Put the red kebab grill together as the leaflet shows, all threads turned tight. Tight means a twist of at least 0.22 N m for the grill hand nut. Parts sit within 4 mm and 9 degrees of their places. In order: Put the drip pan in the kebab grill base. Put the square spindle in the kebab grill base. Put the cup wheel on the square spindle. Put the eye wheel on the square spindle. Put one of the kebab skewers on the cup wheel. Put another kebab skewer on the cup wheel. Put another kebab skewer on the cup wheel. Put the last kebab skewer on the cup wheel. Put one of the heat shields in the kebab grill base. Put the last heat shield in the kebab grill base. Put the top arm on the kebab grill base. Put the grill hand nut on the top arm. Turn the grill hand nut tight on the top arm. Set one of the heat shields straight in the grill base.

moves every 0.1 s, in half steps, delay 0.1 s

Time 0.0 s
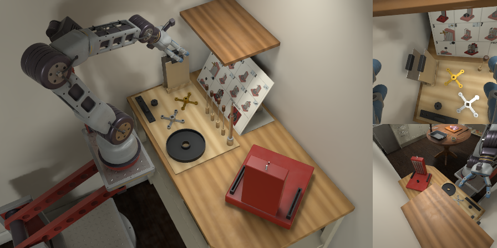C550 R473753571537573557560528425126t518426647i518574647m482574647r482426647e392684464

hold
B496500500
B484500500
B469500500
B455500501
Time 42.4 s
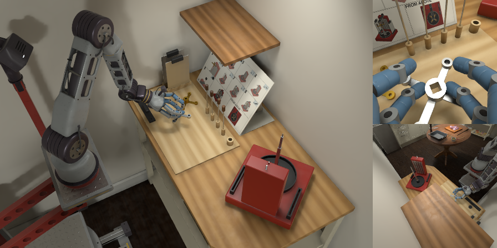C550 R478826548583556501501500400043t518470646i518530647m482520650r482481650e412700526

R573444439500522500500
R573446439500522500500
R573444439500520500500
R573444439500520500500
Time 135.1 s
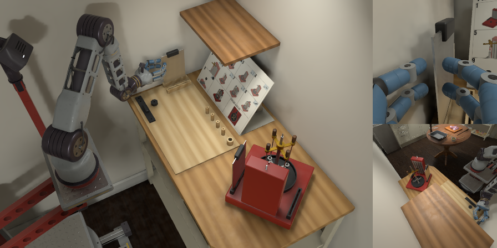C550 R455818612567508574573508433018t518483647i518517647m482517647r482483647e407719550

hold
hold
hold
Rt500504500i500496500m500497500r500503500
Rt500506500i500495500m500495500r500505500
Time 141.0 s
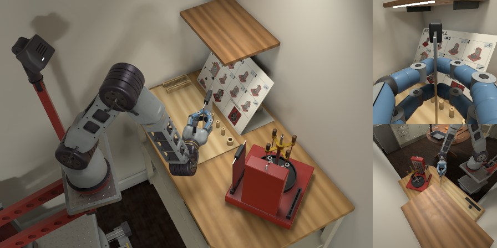C550 R507787495533508594594503467000t518495646i518507646m482507645r482495645e449695445

B509502475
hold
hold
hold
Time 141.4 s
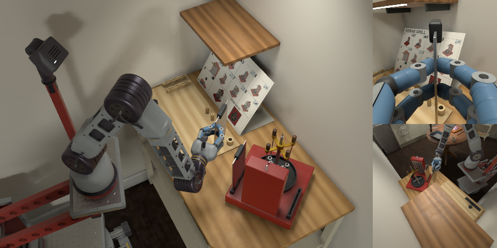C550 R513786484539508592592503461000t518495646i518507646m482507645r482495645e451695440

hold
hold
R510482492507500497500
R521462481516500492500
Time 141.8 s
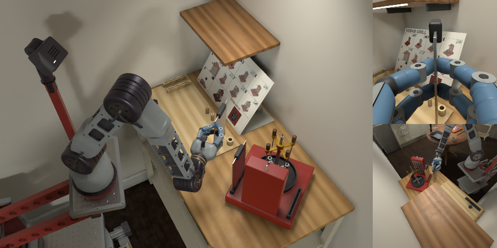C550 R514785484539506592592503461000t518495646i518507646m482507645r482495645e451696440

R535440469525502488500
R544424464531502486500
R550414457535500484500
R553414454535500484500
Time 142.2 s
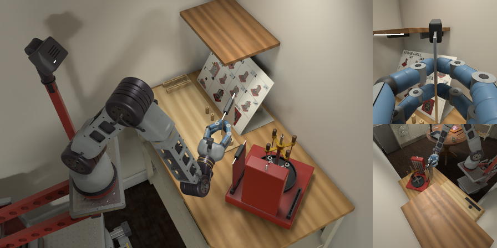C550 R522770477539484591592503461000t518495646i518507646m482507645r482495645e453698437

R553414449533502485500
R552418447531504486500
R554426440523504489500
R555436433516502492500
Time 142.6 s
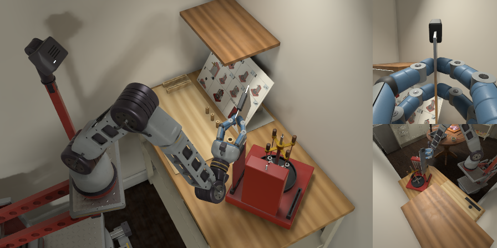C550 R534753465538463585592502460000t518495646i518507646m482507645r482495645e456701435

R563452426509502494500
R573470424506502498500
R581484423504504499500
R586492423504504499500
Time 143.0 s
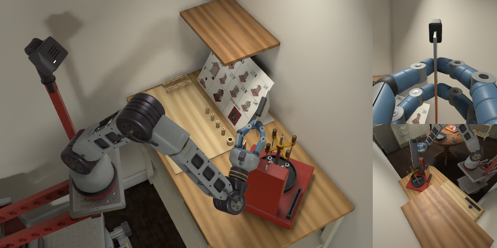C550 R548745450537459583592501460000t518495646i518507646m482507645r482495645e461707428

R589500424
R590508428
R588518429500504500500
R584530430498504501500
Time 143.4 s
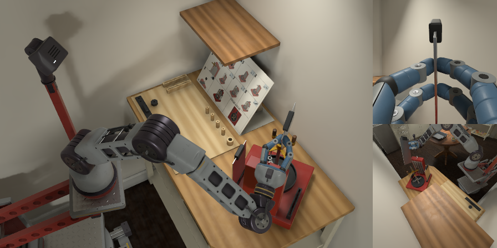C550 R567746435538459583591501459000t518495646i518507646m482507645r482495645e471722420

R575550434493504503500
R563570441487504505500i500457463r500537473
R541588452484504508500
R524602463478504511500
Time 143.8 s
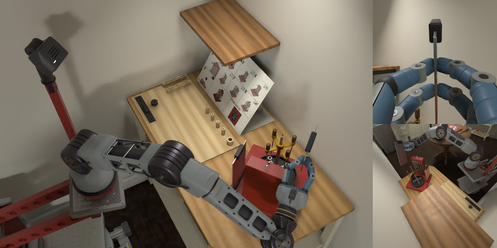C550 R579757424539466585591500458000t518495646i518507646m482507645r482495645e478737413

R507608474477504511500
R495608483475504512500
R490606487475502512500
R492596490477502511500
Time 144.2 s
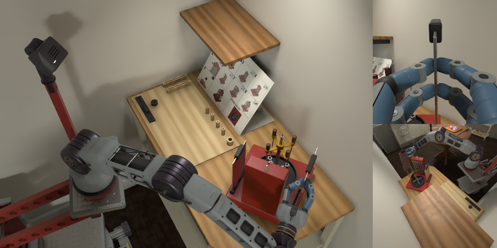C550 R580781419543484589590500456000t518495646i518507646m482507645r482495645e480748408

R497578499482502509500
R503558512488500507500
R511540522493500503500
R515528526496500501500
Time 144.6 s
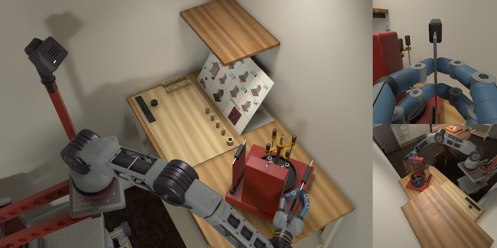C550 R580796419544498590590500456000t518495646i518507646m482507645r482495645e481752406

R510514520
hold
hold
hold
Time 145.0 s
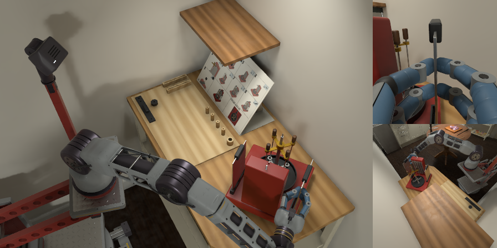C550 R581799422544499590590500456000t518495646i518507646m482507645r482495645e482753408

hold
hold
R497498499
hold
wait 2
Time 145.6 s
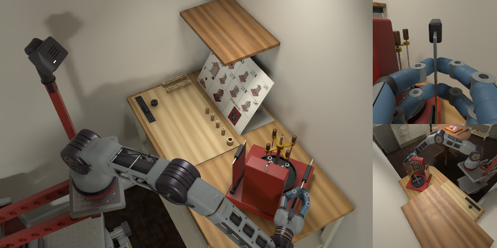C550 R581799422544499590590500456000t518495646i518507646m482507645r482495645e482753408

Rr500536474
R496504501
R493506503
R492508501
R492506501501502502500
R492508501
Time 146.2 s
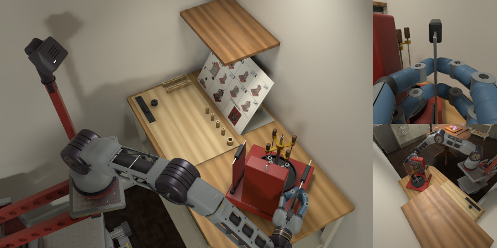C550 R580800423545499589589500455000t518495646i518507646m482507645r482495645e482752408

R494508500
R497510499
R498510501
R497508499
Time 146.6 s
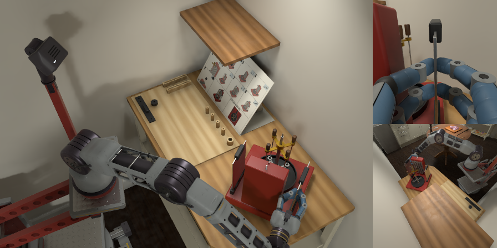C550 R579802423545499589589501455000t518495646i518507646m482507645r482495645e481752408

R496504495
R494500490
R494500490i500456462
R496500491
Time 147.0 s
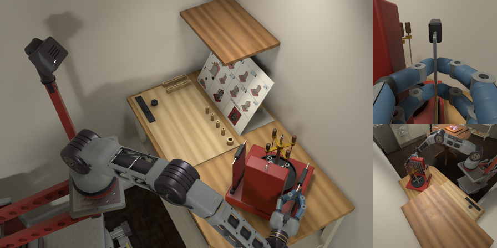C550 R578803421545499589589500455000t518495646i518507646m482507645r482495645e481752407

R499500498498500501500
R501500504495500504500
R504498509491500506500
R506498509491500506500
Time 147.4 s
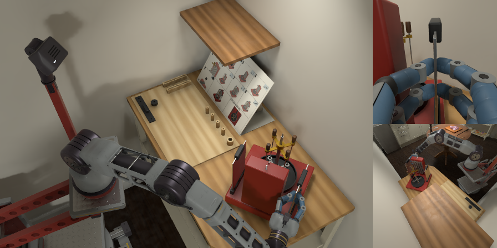C550 R578803421545501589589501455000t518495646i518507646m482507646r482495645e481751407

R506500509491500504500
R506502509491500504500
R504504509493500505500
R502506506495500504500
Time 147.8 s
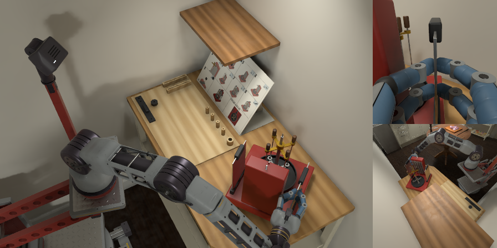C550 R579804424545508589589500455000t518495646i518507646m482507646r482495645e481749409

R501510502
R500510500
R499512498
R499510498
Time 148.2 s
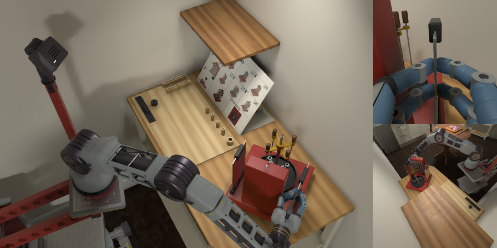C550 R580806424545510589589501455000t518495646i518507646m482507646r482495645e481750409

R499512498
R500510500
R500508500
hold
